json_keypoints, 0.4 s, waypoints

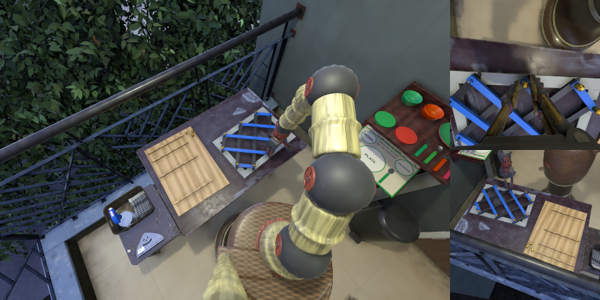R 531 -27 673, -1 0 -100, -77 64 1, 24. Base. Camera 40 197 1683, 42 4 -90, 10 -99 0
{"arm": {"points": [531.8, -28.0, 793.3, 548.2, -41.5, 673.2, 514.2, -13.5, 673.5]}, "base": [0.0, 0.0, 0.000]}

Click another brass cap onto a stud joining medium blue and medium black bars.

{"arm": {"points": [532.7, -27.6, 797.6, 548.3, -40.3, 677.5, 516.0, -13.8, 677.8]}, "base": [0.1, -0.1, 0.000]}
